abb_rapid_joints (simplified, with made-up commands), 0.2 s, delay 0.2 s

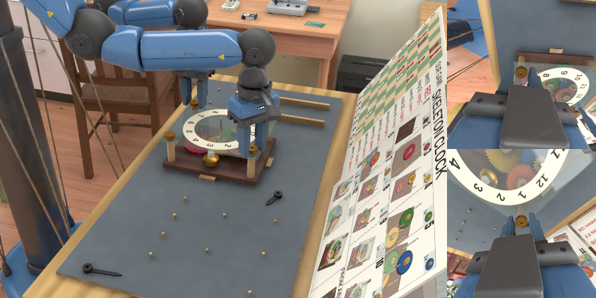R joints -11 32 62 0 -95 -129, 607 -121 102, 0 1 -100, 64 76 0, 32. L joints -26 5 102 1 -107 109, 418 33 102, 0 0 -100, 99 -13 0, 32. Torso joints 818. Base. Camera 822 -965 685, -26 79 -56, 95 31 0
T_ROB_R: MoveAbsJ [-11.3,32.5,61.7,-0.2,-94.7,-128.6], v10, fine, tool0;
T_ROB_R: g_MoveTo 31.6;
T_ROB_L: MoveAbsJ [-26.2,5.1,101.8,0.7,-106.9,109.2], v10, fine, tool0;
T_ROB_L: g_MoveTo 31.6;
Set_torso [817.8];
Set_base [0.0,0.0,0.0];

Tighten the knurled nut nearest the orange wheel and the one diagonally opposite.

T_ROB_R: MoveAbsJ [-11.5,32.2,62.2,-0.7,-94.8,-168.0], v10, fine, tool0;
T_ROB_L: MoveAbsJ [-26.4,5.1,101.9,0.5,-107.0,157.0], v10, fine, tool0;
Set_base [-0.1,0.1,0.0];
